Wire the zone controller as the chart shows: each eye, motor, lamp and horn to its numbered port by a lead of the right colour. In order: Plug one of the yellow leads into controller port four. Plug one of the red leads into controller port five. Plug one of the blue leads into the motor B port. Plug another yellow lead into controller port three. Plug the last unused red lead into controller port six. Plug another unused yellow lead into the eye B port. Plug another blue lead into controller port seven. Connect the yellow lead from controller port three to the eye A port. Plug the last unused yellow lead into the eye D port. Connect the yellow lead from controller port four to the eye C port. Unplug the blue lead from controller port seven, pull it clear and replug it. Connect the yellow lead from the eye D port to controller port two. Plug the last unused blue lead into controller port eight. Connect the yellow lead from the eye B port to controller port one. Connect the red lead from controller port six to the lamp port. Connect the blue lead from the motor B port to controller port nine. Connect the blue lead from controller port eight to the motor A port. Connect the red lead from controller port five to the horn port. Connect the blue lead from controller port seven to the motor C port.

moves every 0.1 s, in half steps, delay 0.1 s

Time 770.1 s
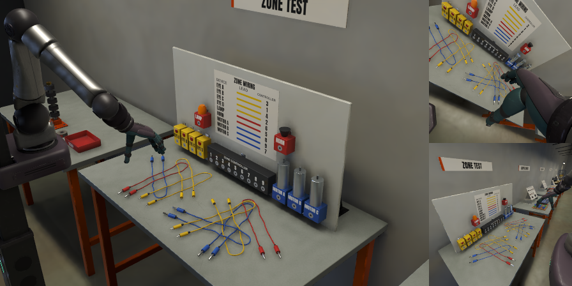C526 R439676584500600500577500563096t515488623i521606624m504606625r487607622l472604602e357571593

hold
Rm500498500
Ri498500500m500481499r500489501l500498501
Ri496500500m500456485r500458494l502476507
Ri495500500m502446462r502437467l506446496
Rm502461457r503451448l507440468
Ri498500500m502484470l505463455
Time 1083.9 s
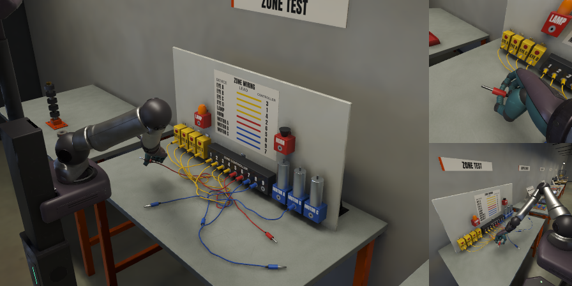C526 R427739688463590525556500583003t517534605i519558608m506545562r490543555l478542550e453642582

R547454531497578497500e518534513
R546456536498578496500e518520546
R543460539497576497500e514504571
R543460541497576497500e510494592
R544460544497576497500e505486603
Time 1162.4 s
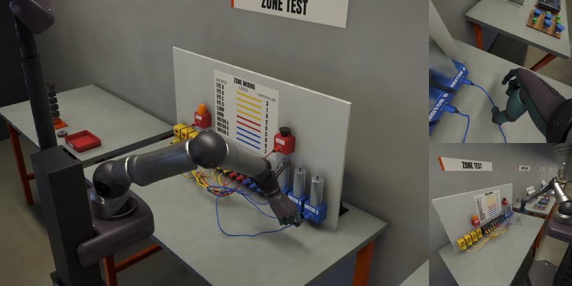C526 R559741582511590542563526427040t515510616i515584616m507544574r490540565l478540559e491635518

R414460429e427438443
R427466438
R451476459
hold
hold
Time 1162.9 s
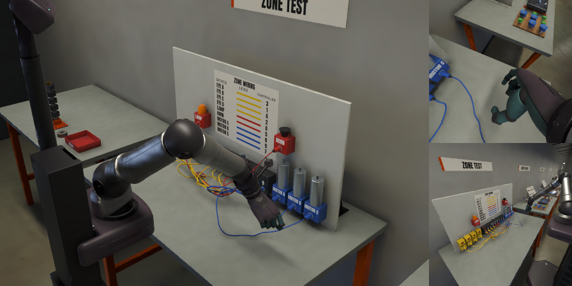C526 R544734569511590542563526427040t515509616i515584616m507544574r490540566l479539560e479625509

hold
hold
hold
hold
hold
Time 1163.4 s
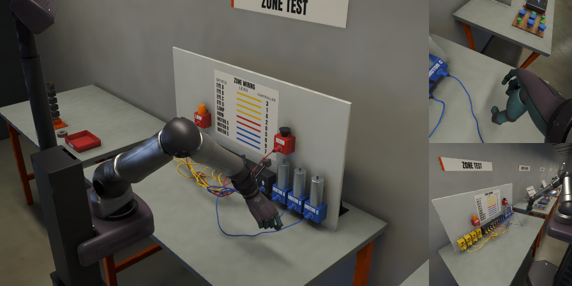C526 R543734569511590542563526427040t515509616i515584616m507544574r490540566l479539560e479625509

hold
hold
hold
hold
hold
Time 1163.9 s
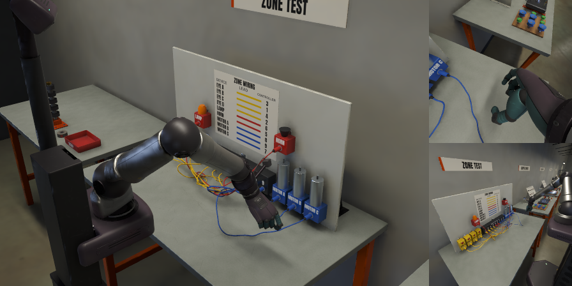C526 R543734569511590542563526427040t515509616i515584616m507544574r490540566l479539560e479625509

done
